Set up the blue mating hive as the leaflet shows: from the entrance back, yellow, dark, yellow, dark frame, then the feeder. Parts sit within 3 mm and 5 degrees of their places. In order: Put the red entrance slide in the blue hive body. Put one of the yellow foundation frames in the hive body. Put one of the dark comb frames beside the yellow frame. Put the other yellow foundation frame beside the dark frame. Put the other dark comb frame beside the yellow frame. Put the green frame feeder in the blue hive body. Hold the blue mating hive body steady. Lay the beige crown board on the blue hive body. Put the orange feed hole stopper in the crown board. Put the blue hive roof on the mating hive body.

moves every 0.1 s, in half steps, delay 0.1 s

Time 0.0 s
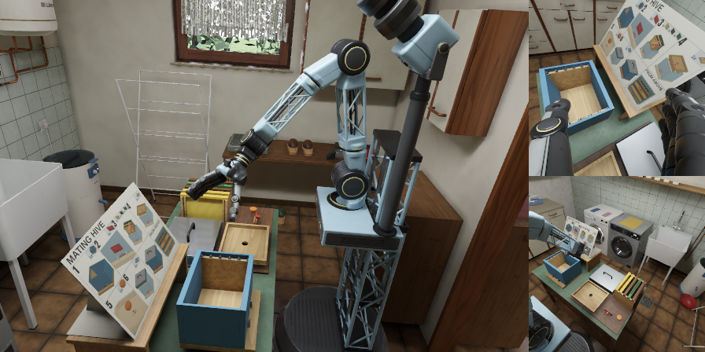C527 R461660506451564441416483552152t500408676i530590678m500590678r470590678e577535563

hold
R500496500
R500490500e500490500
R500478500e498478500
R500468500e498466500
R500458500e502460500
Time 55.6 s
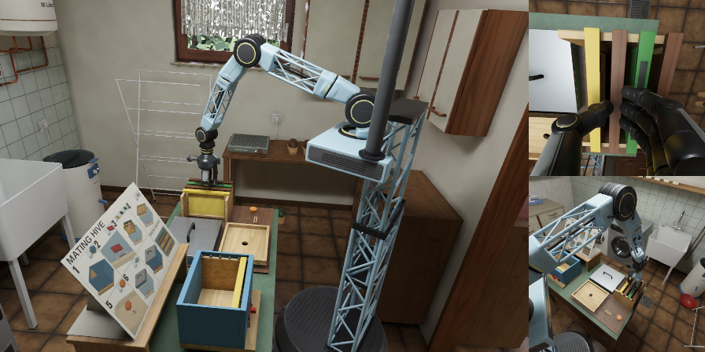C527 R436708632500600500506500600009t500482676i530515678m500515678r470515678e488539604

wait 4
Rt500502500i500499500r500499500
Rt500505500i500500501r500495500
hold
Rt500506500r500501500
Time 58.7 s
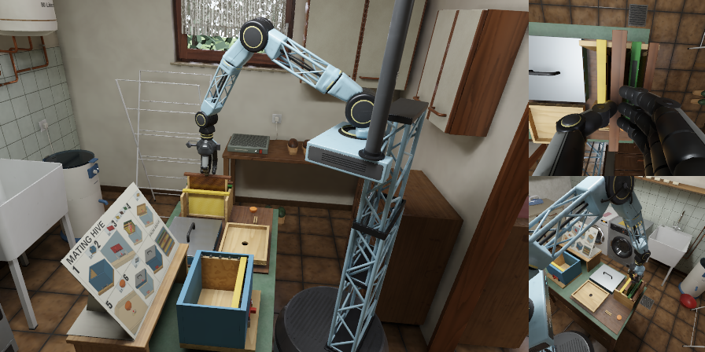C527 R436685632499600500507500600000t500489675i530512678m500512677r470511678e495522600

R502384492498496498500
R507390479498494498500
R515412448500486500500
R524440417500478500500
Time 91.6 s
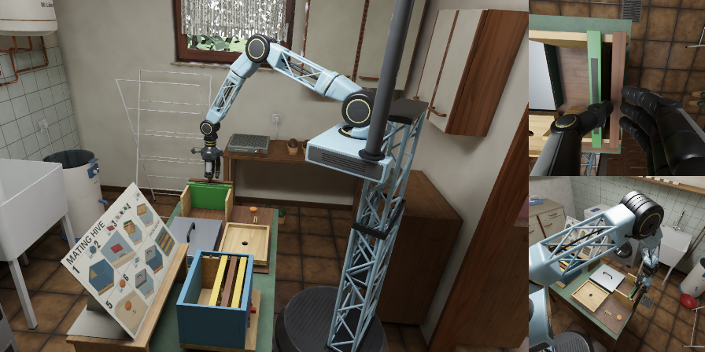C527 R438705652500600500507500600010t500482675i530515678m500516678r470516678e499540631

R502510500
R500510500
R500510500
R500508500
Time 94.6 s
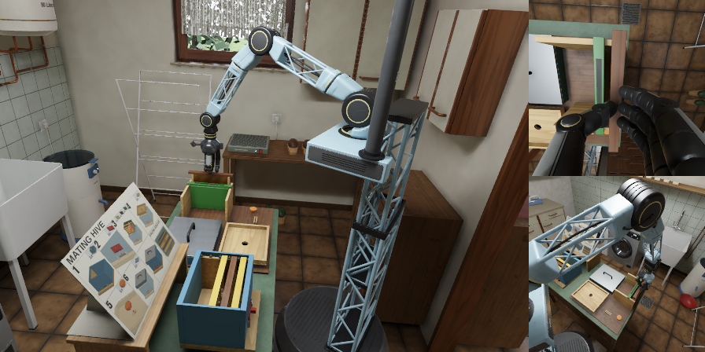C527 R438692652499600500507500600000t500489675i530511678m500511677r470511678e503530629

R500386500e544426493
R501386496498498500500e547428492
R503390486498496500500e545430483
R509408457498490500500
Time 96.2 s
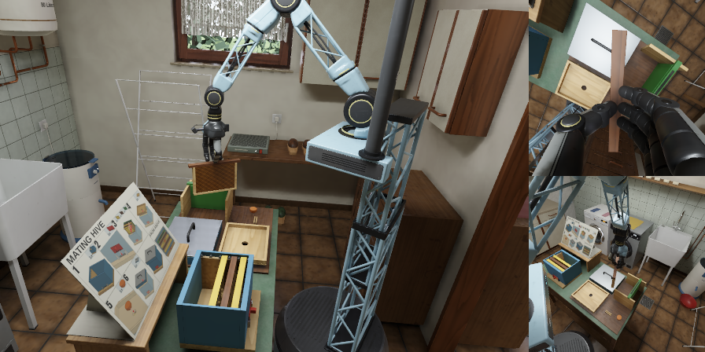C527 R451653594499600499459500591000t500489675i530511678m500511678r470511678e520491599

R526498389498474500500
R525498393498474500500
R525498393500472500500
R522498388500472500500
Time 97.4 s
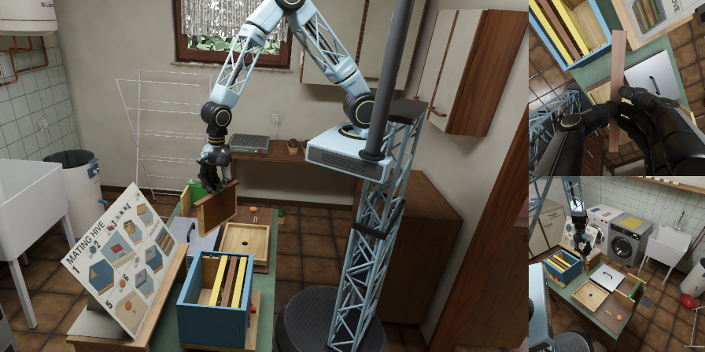C527 R462653524500600500416500554000t500489675i530511678m500511678r470511678e516491566

R502500388498472502500
R500500387500474502500
R500498387500474502500e482528449
R500498387500474500500
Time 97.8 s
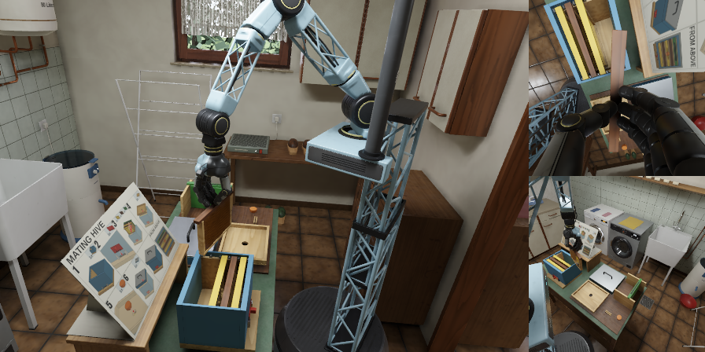C527 R462653501500600499407500537000t500489675i530511678m500511678r470511678e513495554

R498498389498474500500
R499498391498474500500
R500500398500476502500
R500504414500480502500
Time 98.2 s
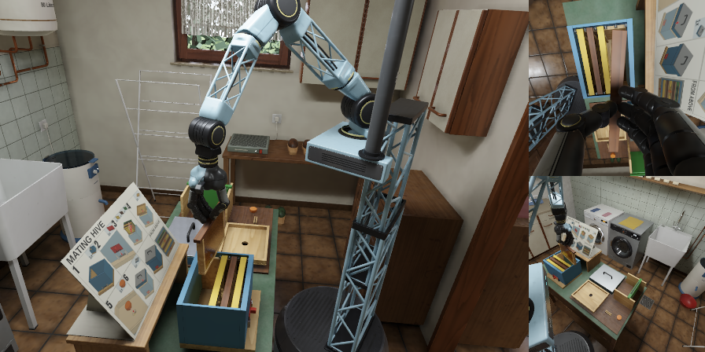C527 R462653478501600499402501519000t500489675i530511678m500511678r470511678e509502544

R500510433498484502500
R498516461498490500500
R500518484
R501512496
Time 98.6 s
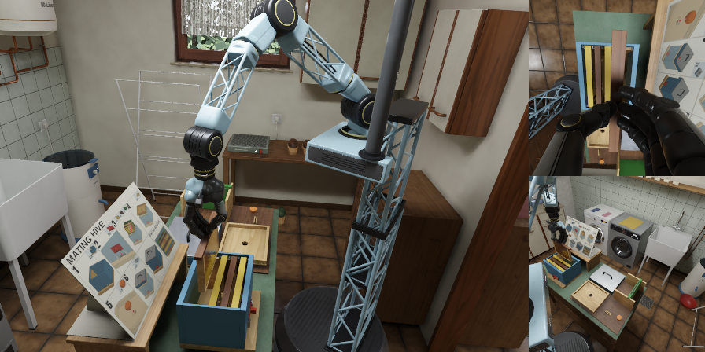C527 R461655463500600499400500507000t500489675i530511678m500511678r470511678e507508536

hold
R502500502
R500498502500500502500
hold
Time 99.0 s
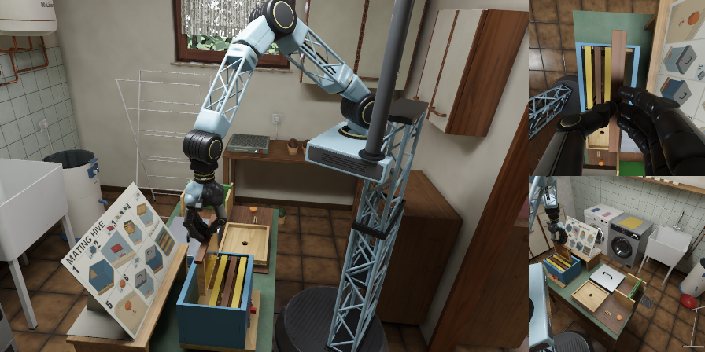C527 R462657463500600499400500507000t500489675i530511678m500511678r470511678e506509535

hold
hold
hold
R502514500
R502530500
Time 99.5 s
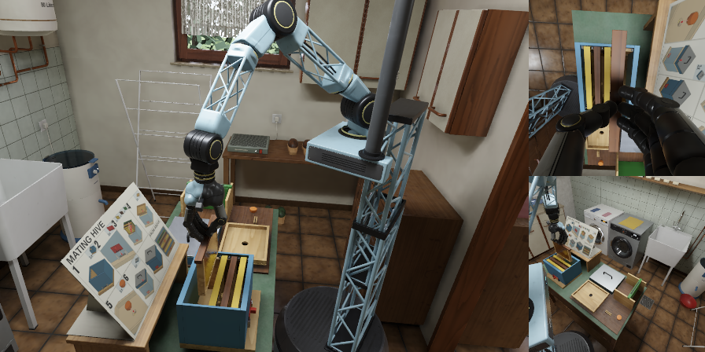C527 R461657463500600499400500507000t500489675i530511678m500511678r470511678e507509535

R502554500e478534489
R500568500
R502582502498500500500
R502584500
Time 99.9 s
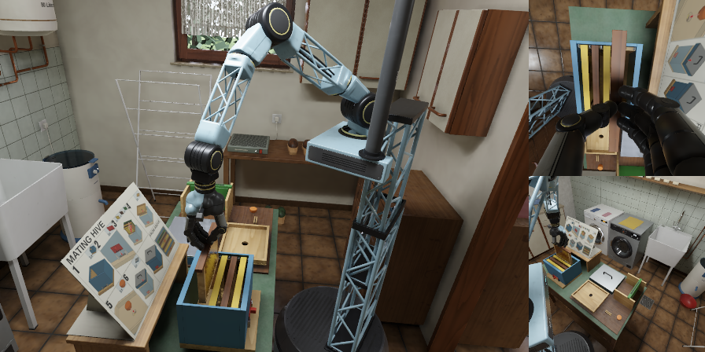C527 R462667463500600499400500507000t500489675i530511678m500511678r470511678e503515532

R504584501496500501500
R502580500
R501572504
R500558502
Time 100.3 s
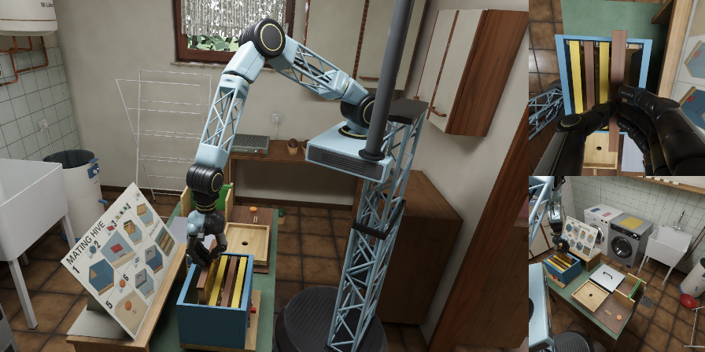C527 R462684463500600497400500507000t500489675i530511678m500511678r470511678e498526528

R500540500498500502500
R502526500
R502512502
R502504502
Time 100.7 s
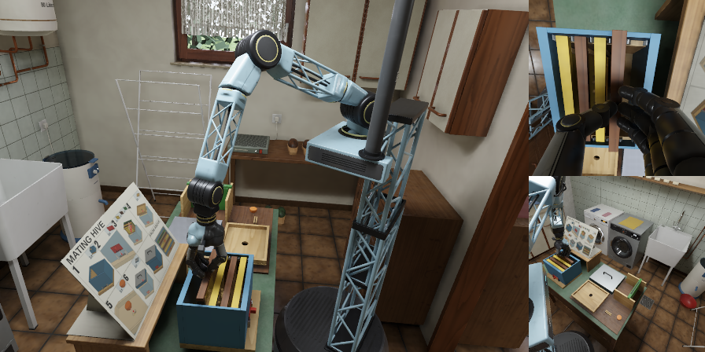C527 R462694462500600496400500507000t500489675i530511678m500511678r470511678e496533525

hold
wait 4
R500500500
R500502500
R500504500
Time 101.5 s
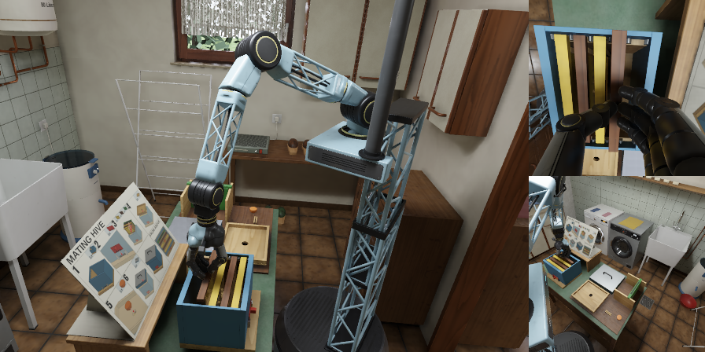C527 R462695463499600496400500507000t500489675i530511678m500511678r470511678e496533525

R500506500
R501506504
R501504506
R501504506
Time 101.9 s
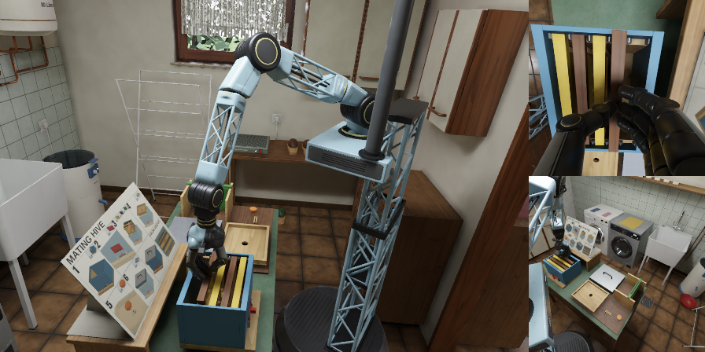C527 R462696463500600496400500507000t500489675i530511678m500511678r470511678e496534524

R501508504502500498500e496510501
R500510502e494514499
R498508498502500500500e497512495
R500506498502500500500
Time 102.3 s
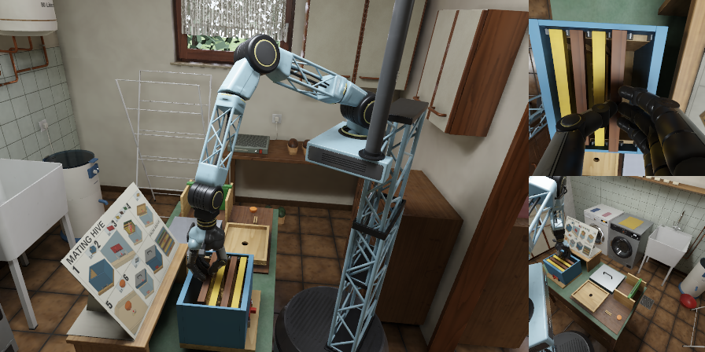C527 R462698464500600497400501507000t500489675i530511678m500511678r470511678e495536524

R502506498
R502506500502500500500
R500506500502500500500
R502506500
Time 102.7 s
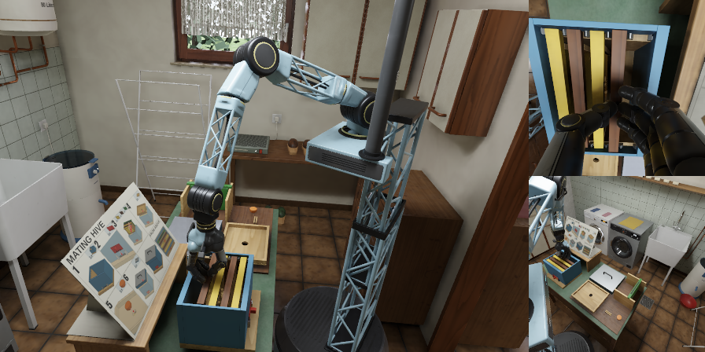C527 R461700463500600499400500507000t500489675i530511678m500511678r470511678e495537523

R500506500
R500504500
hold
hold
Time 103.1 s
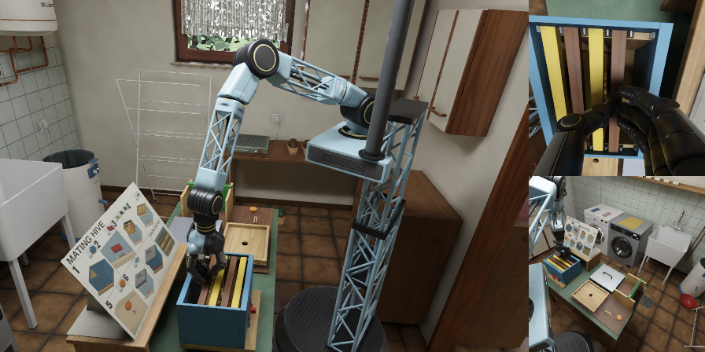C527 R461701463500600499400500507000t500489675i530511678m500511678r470511678e495538522

hold
R500500500t500516492i500490496m500492497r500490496
Rt500508496i500495498m500496499r500495498
Rt500499499i500500499m500501500r500500499
Rt500496501i500502500m500502501r500502500
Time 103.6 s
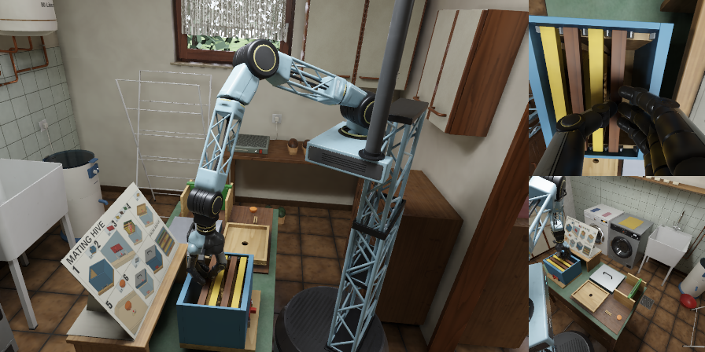C527 R461701463500600499400500507000t500489675i530511678m500511678r470511678e495539522

Rt500495501
hold
Rt500498500m500501500
hold
